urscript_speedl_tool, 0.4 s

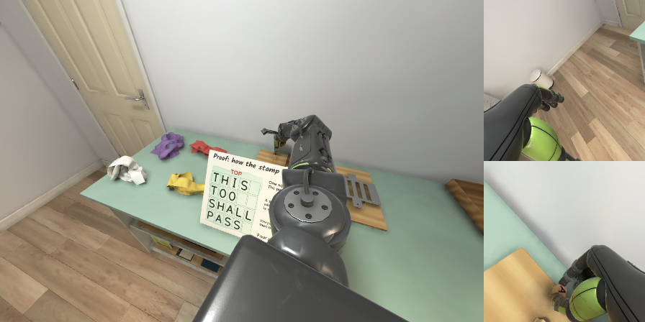R 203 574 778, -1 100 -1, 9 1 100, 5, tips 15 32 124, 15 61 126, 7 43 74, -10 40 66, -21 39 59. L -570 240 -70, 0 100 0, 87 0 -50, 96, tips 15 12 123, 21 -106 124, 4 -106 125, -13 -107 122, -28 -104 102. Base. Head -60 40. Camera 614, 0 65 76, 100 0 0

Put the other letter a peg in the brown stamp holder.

speedl(in_tool([0.000, 0.000, 0.000, 0.00, 0.00, 0.00]), a=5) # right
rq_move(255) # right
set_thumb([0.002, 0.012, -0.004]) # right
set_index([0.003, -0.013, -0.006]) # right
set_middle([0.000, 0.000, -0.005]) # right
set_ring([0.000, 0.000, 0.000]) # right
set_little([-0.001, 0.000, -0.003]) # right
speedl(in_tool([0.000, 0.000, 0.000, 0.00, 0.00, 0.00]), a=5) # left
rq_move(0) # left
set_thumb([0.000, 0.000, 0.000]) # left
set_index([0.000, 0.000, 0.000]) # left
set_middle([0.000, 0.000, 0.000]) # left
set_ring([0.000, 0.000, 0.000]) # left
set_little([0.000, 0.000, 0.000]) # left
set_base([0.000, 0.000, 0.000])
set_head([0.00, 0.00])
